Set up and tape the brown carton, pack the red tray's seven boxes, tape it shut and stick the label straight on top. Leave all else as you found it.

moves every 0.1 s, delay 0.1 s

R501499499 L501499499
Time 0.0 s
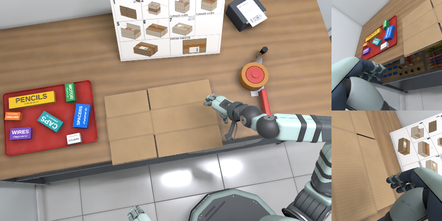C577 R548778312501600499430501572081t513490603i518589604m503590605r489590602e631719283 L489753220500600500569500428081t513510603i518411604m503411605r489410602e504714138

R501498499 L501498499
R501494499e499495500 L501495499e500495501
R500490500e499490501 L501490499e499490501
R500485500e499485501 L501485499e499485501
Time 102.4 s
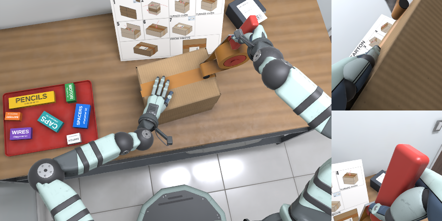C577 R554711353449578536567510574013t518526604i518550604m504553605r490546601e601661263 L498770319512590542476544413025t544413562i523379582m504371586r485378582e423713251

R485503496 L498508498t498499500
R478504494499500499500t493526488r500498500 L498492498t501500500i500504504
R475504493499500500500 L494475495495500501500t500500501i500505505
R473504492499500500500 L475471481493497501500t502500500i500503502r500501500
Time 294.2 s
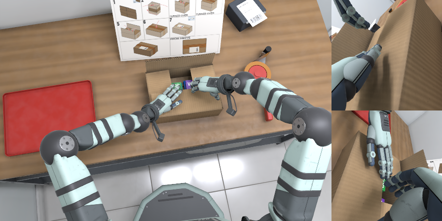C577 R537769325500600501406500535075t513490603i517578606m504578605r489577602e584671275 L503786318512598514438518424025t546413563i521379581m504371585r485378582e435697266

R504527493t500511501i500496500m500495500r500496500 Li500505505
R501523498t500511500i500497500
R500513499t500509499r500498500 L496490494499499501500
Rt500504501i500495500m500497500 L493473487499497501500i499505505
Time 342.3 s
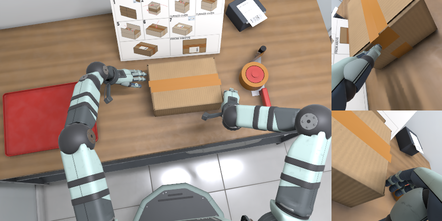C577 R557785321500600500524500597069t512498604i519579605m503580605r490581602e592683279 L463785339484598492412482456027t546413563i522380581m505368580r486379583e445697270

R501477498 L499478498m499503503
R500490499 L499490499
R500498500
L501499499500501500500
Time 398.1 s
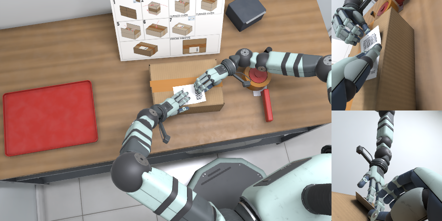C577 R535776331436559451445420476023t514518604i517553605m503554605r490553603e635735337 L508785313502600503429504429026t547413562i523378580m504369581r486377581e482684252

R524494502t499502500 Li499503504m500508509r499502502
R534492503t501503500 L499503497i499504504m499508510
R542488503t501505500 L500497497i499504505
R548483503t501505500 L503492497m499509510r500502502
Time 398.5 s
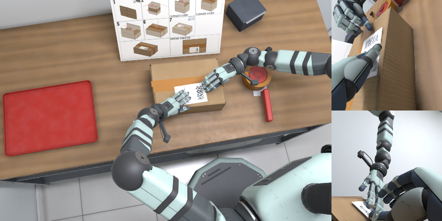C577 R544774332436559451445420476021t511520605i517553605m503554605r490554603e643732338 L509785313502600503429503430026t547413562i523378580m505370582r485378581e482684252

R554477503 L518493499m500508509r500500501
R555474502500501500500 L533497501i500499499m500507508r501499500
R542481498502506500500 L527501501i500498497m501505506
R526490494503512500500 L511504500r500499499
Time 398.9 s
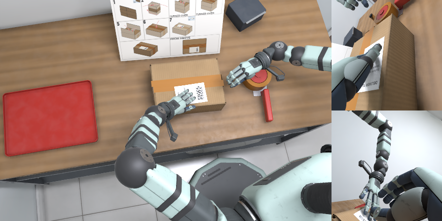C577 R565765334435559452445420476016t512525605i517553605m503554605r490554603e663722335 L516782314500600501429501429022t547413562i522381584m503376590r485378582e485680254

R516494492504515499500 L501507499m502503504r500499498
R514495492504516499500 L498508498m502503503
R515495493504516499500 L498508498m503503503
R516495494505515499500 L499509498m503504504r500499499
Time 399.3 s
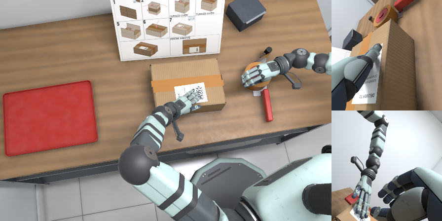C577 R574762332428562469440422484016t512525605i517553605m503554605r490554603e678717326 L519783314501600502429502429023t547413562i522381584m503373588r485379583e486681255

R516495493505515499500 L500509499m502503504
R515495494504515500500 L500509498
R510497496502509500500 L500508498m502504505
R503499499501503500500 Li501499498m502506506
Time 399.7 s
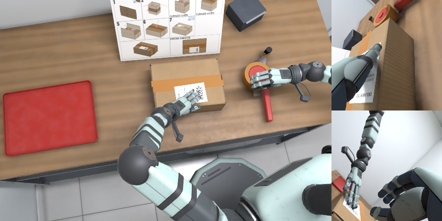C577 R581759330424564491436423493016t512525605i517553605m503554605r490554603e690714316 L519785314502600503429503429025t547413562i522380582m503369583r485378582e485682256

L499507499i502499498m502506507
Li502499498m502506506
Li501499498m502507507
Li501499497m501507508r499501500
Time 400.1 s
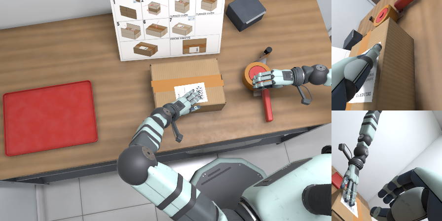C577 R582759330424564494436424494016t512525605i517553605m503554605r490554603e691714314 L519785314503600503430504429026t547413562i523379581m504369583r486377581e485683256

Li501499497m501508508r499501500
R500500499 Li501500498
Li501500498m501508509r500501500
Li501499496m501507508r500501499
Li501498495r499500498
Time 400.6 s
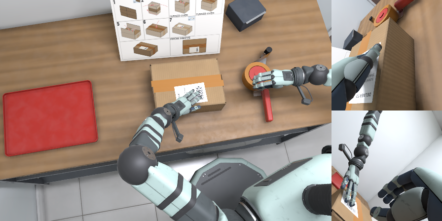C577 R582759330424564494436423494016t512525605i517553605m503554605r490554603e691714314 L519785314502600503429504429026t547413562i523379581m504369583r485378582e485683256

R500500500 Li501498494m501509509r499500498
L498496498i500501500r500502499
L495480498i499501503r500502500
L481471492498499502500i499502504m501510510r501501502e497479480
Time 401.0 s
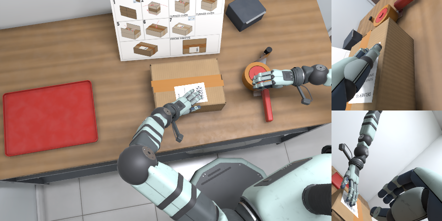C577 R582759330424564494436423494016t512525605i517553605m503554605r490554603e691714314 L519784314502600502429503429026t547413562i524377576m504370584r485379580e485682255

L458472482500497500500i499502504m500503503r500499501e486485464
L441478474501495499500i500501502m499497497r500500502e481492457
L435482473502494498500m499494495r500501502
L436482474502494498500
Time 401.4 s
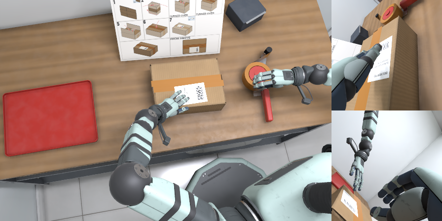C577 R582759330424564493436423494016t512525605i517553605m503554605r490554603e691714314 L504773308501600502432502426021t547413562i523379581m505378592r485379581e481675241

L437482474502494498500m500497497r500499500
L438482474502494499500m500498498
L439482474501494499500
L453486480501496499500
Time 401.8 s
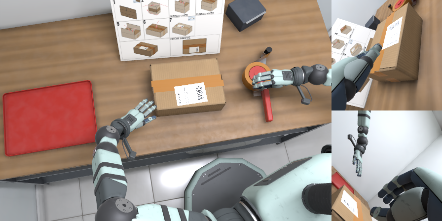C577 R582759330424564493436423494016t512525605i517553605m503554605r490554603e691714314 L479767299504600505439507421024t547413562i523379581m504373587r485379582e476675224

L477493489
L495498497500499500500
hold
hold
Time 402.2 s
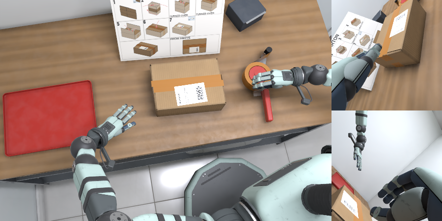C577 R581759330424564494436424494016t512525605i517553605m503554605r490554603e691714314 L463762292505600507442509419025t547413562i523379581m504371586r485378582e475677219

hold
hold
hold
hold
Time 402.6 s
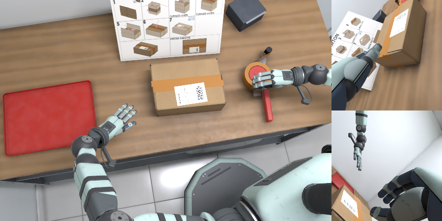C577 R582759330424564493436423494016t512525605i517553605m503554605r490554603e691714314 L464762292505600507443508418025t547413562i523379581m504371586r485378582e475677219

hold
hold
hold
hold
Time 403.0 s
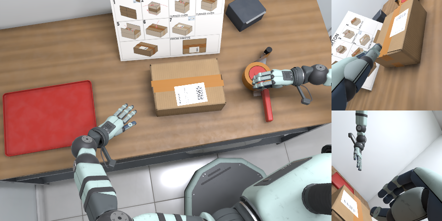C577 R582759330424564494436423494016t512525605i517553605m503554605r490554603e691714314 L463762292505600507443508418025t547413562i523379581m504371586r485378582e475677219

hold
hold
hold
hold
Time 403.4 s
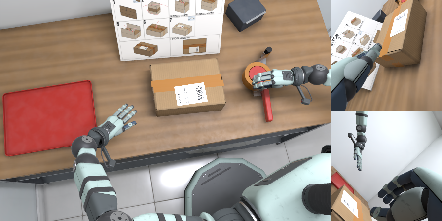C577 R582759330424564494436423494016t512525605i517553605m503554605r490554603e691714314 L463762292505600507443508418025t547413562i523379581m504371586r485378582e475677219

done
